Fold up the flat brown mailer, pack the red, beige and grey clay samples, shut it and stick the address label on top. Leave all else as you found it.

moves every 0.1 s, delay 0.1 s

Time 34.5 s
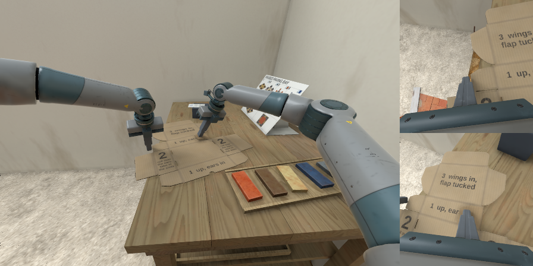C529 R499595411463590524585523547000e586537337 L440599385482593533591503540000e396505303 E492528

L504497501
L504491501501500499500
L505484501501501498500
L507477502502502496500
L509472504502502495500
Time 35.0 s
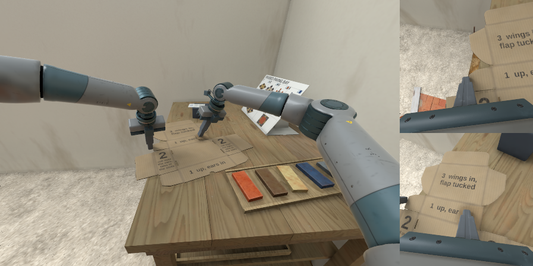C529 R499595411463590524586522547000e587537337 L441597386482593533591503541000e398504303 E492528

L514469506503502494500
L519467509503503493500
L527469512504503492500
L534474515504504492500
L540483517504504492500e515509514
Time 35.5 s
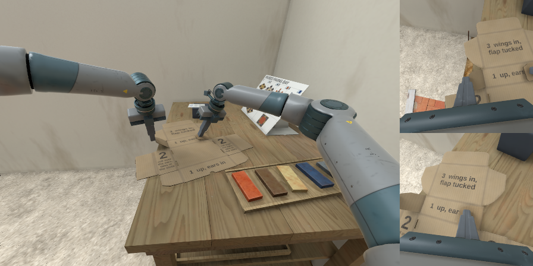C529 R499595411463590524586522547000e586537337 L446586388490593536593496538000e397502301 E492528

L542493518503504492500e518513517
L540502517504503492500
L537512516504503492500
L533521515504503493500
L529528513503503493500
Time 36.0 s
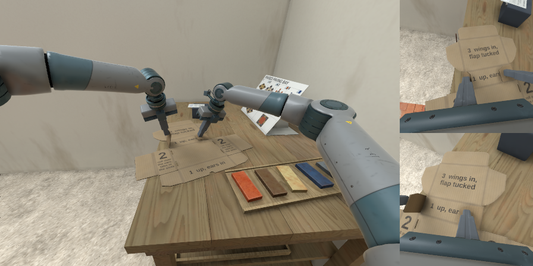C529 R499596411463590524586523547000e586537337 L461584394501591541593484533000e403504305 E492528

L522530510
L515529506
L508521503
L504512501
hold
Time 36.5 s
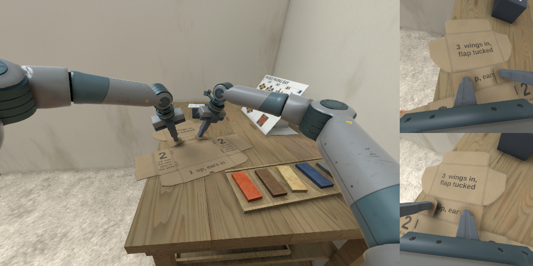C529 R499596411463590524586523547000e586537337 L470595398508590543593478530000e406511310 E492528

R500497499 L500498500
R504479501500500499500 L496480498
R510458503500500498500 L490459495499500501500
R521441506501501496500 L480442489498498503500e495480487
R531439506501502493500e496474495 L472439480496497506500
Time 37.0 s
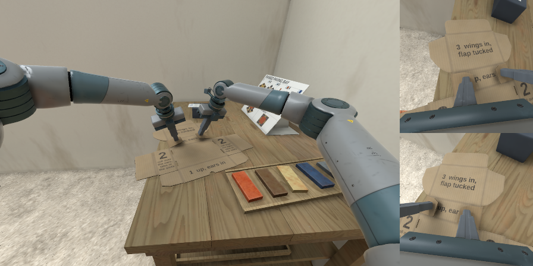C529 R500591411464590524586522547000e586535336 L469592398508590543593478530000e405510309 E492528

R546452502499503489500 L465453466491497507500
R559470497496504486500 L461470454487497506500
R569487492493504485500 L458487444484497505500
R573499489491503485500e517499495 L457499439482497504500
R573509488490502486500 L458509438482497503500
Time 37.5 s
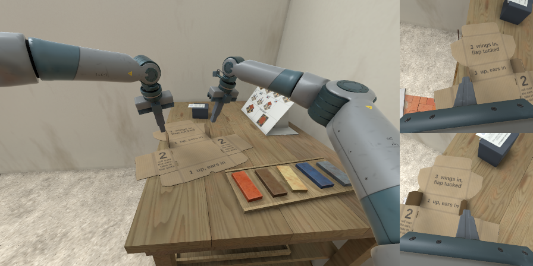C529 R518575412478595522590511543000e588524333 L456575385499595532593489535000e399499301 E492528

R572517489489502486500 L458518439483498502500
R571522490489501487500 L458524441483499501500e461516487
R568527490489501488500 L459528442484499500500e461519487
R562532491490501490500 L462533447485499499500e465522490
R553535492492501491500 L468536455487499499500
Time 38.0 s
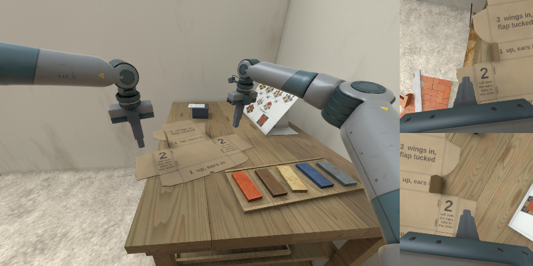C529 R547582408495600509592501540000e595525331 L440582362496599510592499539000e385500292 E492528

R536527494494500494500 L479528470
R519516497 L488516483495500500500
hold
R502500499
hold
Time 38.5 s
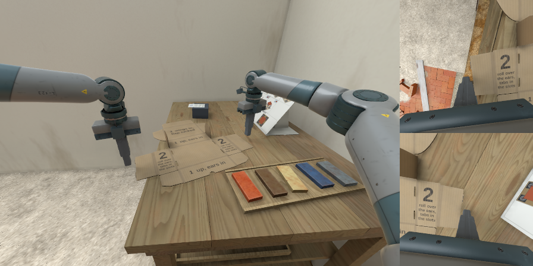C529 R560592406503600501592497540000e599529330 L431592350497600499592503539000e376505289 E492528

hold
R500509499 L500509500
R500518499 L500519499
R500522499e503517503 L500523499
R499518499e503516502 L500519500
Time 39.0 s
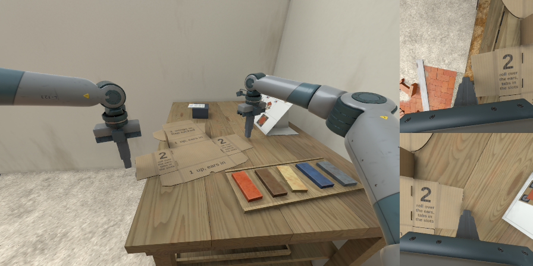C529 R561596406503600501592497540000e600531331 L431596350497600499592503539000e376506290 E492528

R496510497 L503510500
R493503496 L506503501
R491499495 L509499503
R489499495500500500500 L509498504
L507498503
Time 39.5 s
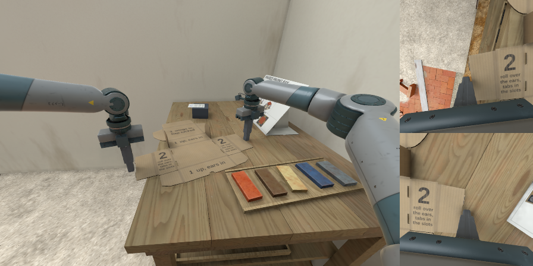C529 R559599405503600501592497540000e600532331 L433600351497600499592503539000e377508292 E492528

R494497497 L504496501501500500500
R495491498503500503500 L502490501504500500500
R495483498507500506500 L503482501509500501500e499493495
R494474497512500509500 L505474502515501502500
R492468496516499512500 L508468502520501504500
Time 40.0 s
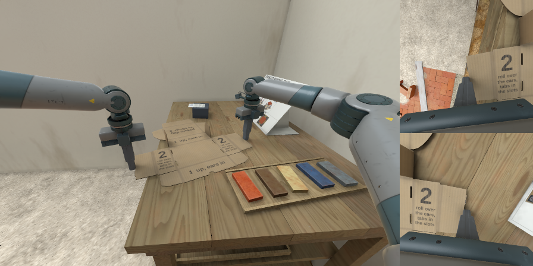C529 R558597404501600505592497539000e603531329 L434597351495600503592503540000e378507291 E492528

R488465494519499514500 L511466503523501505500
R486465494520498515500 L513465505524501505500
R482462492517498513500 L517463507520501503500e509480490
R477460490511498511500e519499486 L522460510515502501500
R469457487505498509500 L528458513510502498500
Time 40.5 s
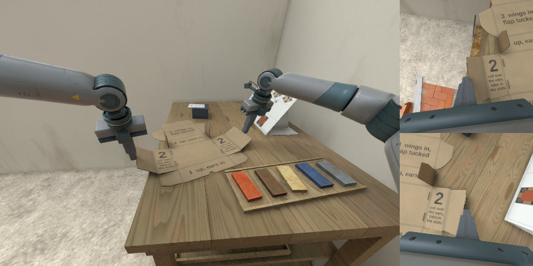C529 R554584403485595529591502541000e618530320 L438585353489595531592498539000e378496284 E492528

R462457485501498507500 L535458515506502496500
R455459482499498506500 L542460518504502495500
R450463479498498506500 L547464520503503494500e529496519
R448471477498498506500 L551471522503503494500
R445478476498498506500e482495510 L554479523503503494500
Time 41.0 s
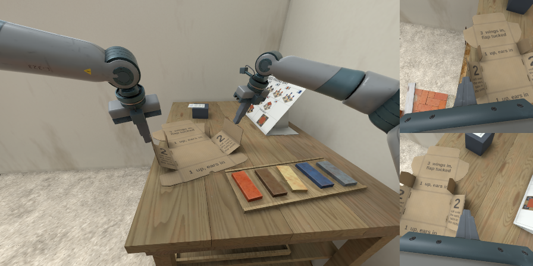C529 R539569397476593530590509543000e616524320 L453570360494592538593491536000e387489285 E492528

R447487477498498505500e483498510 L553488523503502495500
R451494478498498505500e485502510 L548495521503502496500
R466499485 L534498515502501497500
R483499492499499501500 L516499507
R509496503500501496500 L490496495498498503500
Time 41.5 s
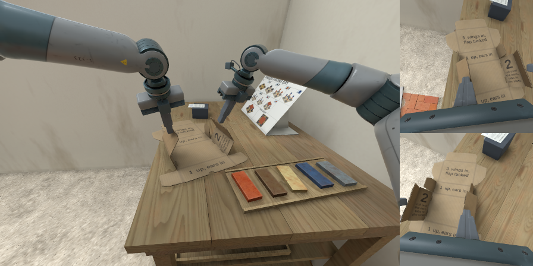C529 R520566389470592527588516545000e608520323 L471566367500592540593485533000e401488292 E492528

R530492513501503491500 L468492485495497507500
R545491519501503490500 L453491479494497507500e480501489
R551492521500502493500 L448492477494498504500e468504485
R552495522498501495500 L446495477495499501500e459509482
R552497518496501497500 L450497475495499499500
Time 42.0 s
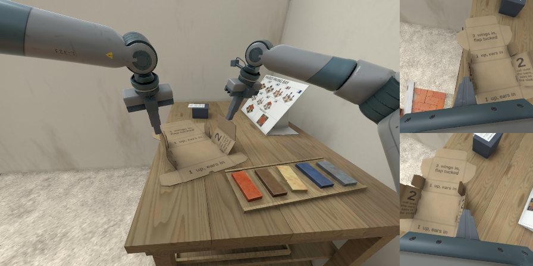C529 R533564394479594528590508542000e609518322 L458564362494594535593493537000e396487288 E492528

R548498499495501497500 L467499462494499498500
R544500476494501497500e528509485 L488501448492500497500e474505484
R536501455493500496500e534508479 L511503438491500497500
R529505444492500495500e532507479 L526507436490500497500
R520516444490500493500 L536518450487499498500
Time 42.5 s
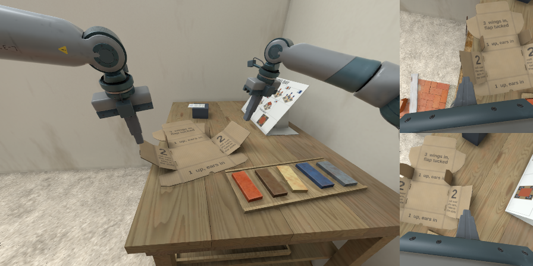C529 R551564389483596521591507541000e617520317 L451565344497596526592493537000e383487279 E492528

R512528451488501491500 L541530468484499499500
R503542465487501488500 L544540490482499500500
R495552480487501486500 L543546505483499500500
R492558491490500487500e480520524 L534552512486500501500e540535556
R491556499493500491500e483523522 L522555513490500501500e531537547
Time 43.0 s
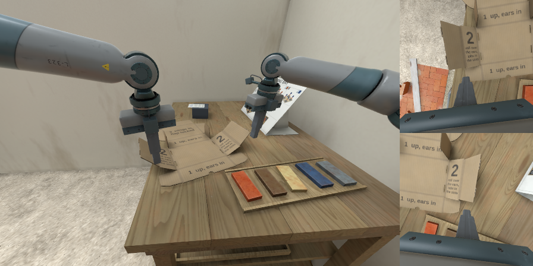C529 R554579374497600506592500540000e621522315 L466578336497600506592500539000e393489289 E492528

R495541500 L512541508
R497522500 L505523504
hold
hold
hold
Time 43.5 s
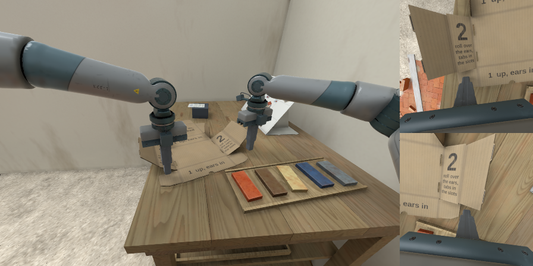C529 R553591374503600501592497540000e617526320 L471591339496600499592504539000e402496300 E492528

L499499500
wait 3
R499498499
L498498500
hold
hold
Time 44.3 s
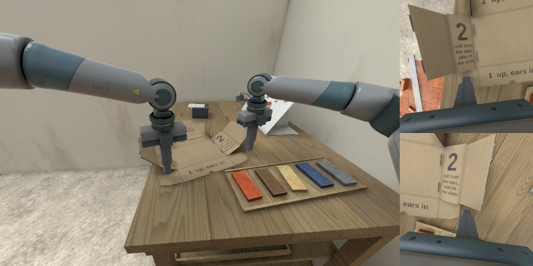C529 R553592374503600501592497540000e617526320 L471591339496600499592504539000e401496300 E492528

hold
hold
R499509499 L499509499
R498519499 L499519499
R498522499 L499524500
R498518499 L499521500
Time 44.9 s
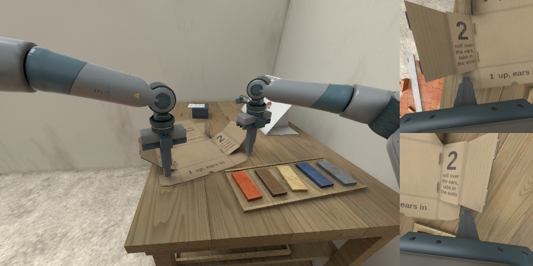C529 R552595374503600501592497540000e617527320 L471595339496600499592504539000e401498301 E492528

R496509498 L499513499
R494503497
R491499496
R489498496
R491498496
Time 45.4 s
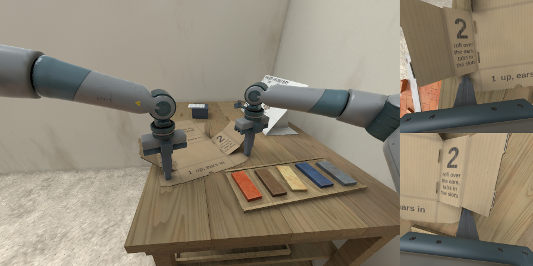C529 R551599373503600501592497540000e616529321 L470598339496600500592503539000e401500302 E492528

R494497497
R496491498499500501500
R495484498499500502500
R493477497498500504500
R490472496498500505500e499498500
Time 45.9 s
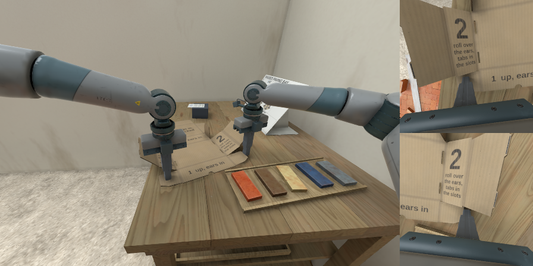C529 R549597373503600501592497539000e615529321 L470598339496600499592504539000e401500302 E492528

R485469494497500506500e497496501
R479467492497500507500
R471469488497500508500
R465473485497500509500
R460482483496500509500
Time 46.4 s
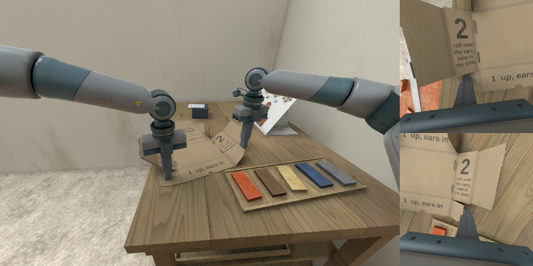C529 R543586370494600497592506539000e614525321 L470599339496600499592503539000e401500302 E492528

R458491483496500509500
R459501483496500508500e491512510
R462512483497500508500e493516510
R466521485497500508500e495521510
R470527486497500507500 L499504499499500500500
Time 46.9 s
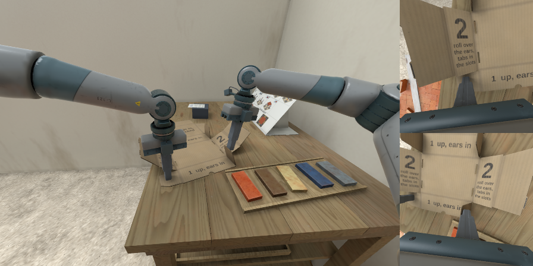C529 R528585364483598493590518539000e610525324 L471599339497600499592503539000e401500302 E492528

R477530489
R483529492499500503500 L499503499
R490521495 L499496499
R495512498 L497489498e500502502
L488488494
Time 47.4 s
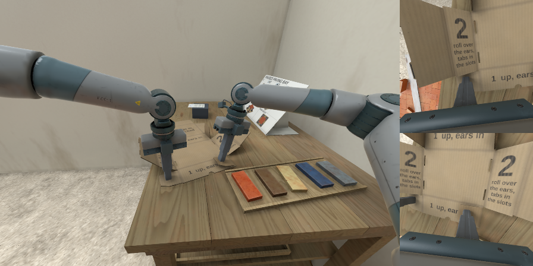C529 R520596360478597490589524538000e609530326 L470598339497600499592503539000e401500302 E492528

R499501499 L478491490
L469497487
L467502486
L475507489
L486511493e491513503
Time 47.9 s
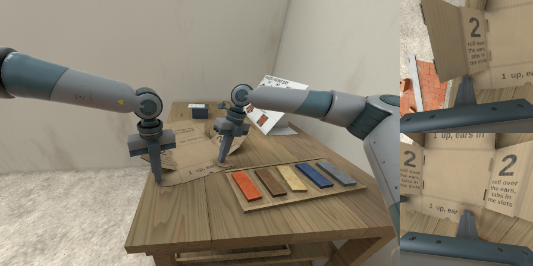C529 R520597360478597491589524538000e610531326 L462597335497600499592503539000e394499298 E492528

L497509499
L504504502
L509500504
L511500505
hold
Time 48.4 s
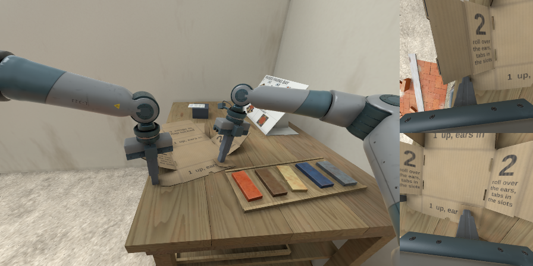C529 R520597360478597491589524538000e610531326 L461599335496600498592504539000e392500297 E492528

L506499502
L505493502501500498500
L506486502502500497500
L507478503502500495500
L509472504503500494500
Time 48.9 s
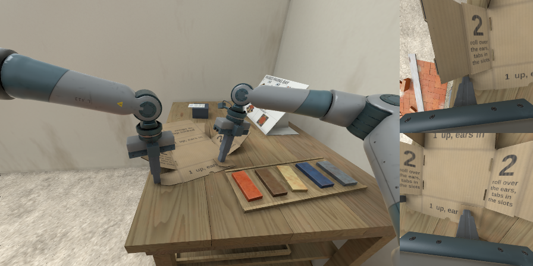C529 R520596360478597491589524538000e610531326 L462597335497600499592504539000e393499298 E492528

L514469506503500493500e497499498
L520467509504500492500
L528469512504500492500
L535474515504500491500
L541483518504500491500
